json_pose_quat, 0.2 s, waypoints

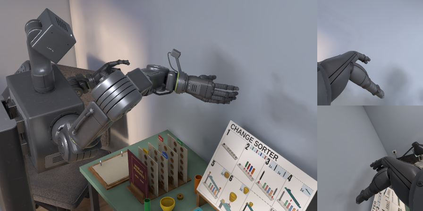R 509 -284 1395, 96 9 -27, 11 -99 5, 81, tips 13 -10 103, 18 89 104, 3 90 105, -11 90 102, -24 88 86. L 417 261 1179, 69 -72 0, -66 -63 -42, 81, tips 13 10 103, 20 -89 104, 5 -89 105, -9 -33 62, -18 -32 62. Base. Camera -261 -1368 2208, 38 74 -56, 89 -46 -2
{"right": {"position": [0.509, -0.284, 1.395], "rotation": [0.013, -0.796, -0.057, -0.602], "gripper": 0.081, "thumb": [0.013, -0.010, 0.103], "index": [0.018, 0.089, 0.104], "middle": [0.003, 0.090, 0.105], "ring": [-0.011, 0.090, 0.102], "little": [-0.024, 0.088, 0.086]}, "left": {"position": [0.417, 0.261, 1.179], "rotation": [0.132, 0.576, -0.410, 0.694], "gripper": 0.081, "thumb": [0.013, 0.010, 0.103], "index": [0.020, -0.089, 0.104], "middle": [0.005, -0.089, 0.105], "ring": [-0.009, -0.033, 0.062], "little": [-0.018, -0.032, 0.062]}, "base": [0.000, 0.000, 0.000]}

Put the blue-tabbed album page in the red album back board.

{"left": {"index": [0.019, -0.089, 0.104], "ring": [-0.009, -0.033, 0.056], "little": [-0.017, -0.032, 0.053]}}
